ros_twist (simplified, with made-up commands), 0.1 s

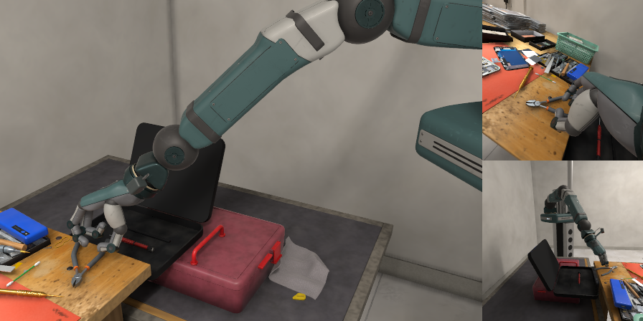R 224 752 154, -27 28 -92, 65 76 4, 10, tips 18 29 106, 18 65 107, 6 43 74. Camera -467 709 616, 87 -28 -41, -31 -95 1

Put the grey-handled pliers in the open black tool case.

twist: {linear: {x: -0.003, y: -0.001, z: -0.053}, angular: {x: 0.00, y: 0.00, z: 0.00}}
gripper: {position: 0.011}
thumb: {thumb_x: 0.000, thumb_y: 0.000, thumb_z: 0.000}
index: {index_x: 0.000, index_y: 0.000, index_z: 0.000}
middle: {middle_x: 0.000, middle_y: 0.000, middle_z: 0.000}
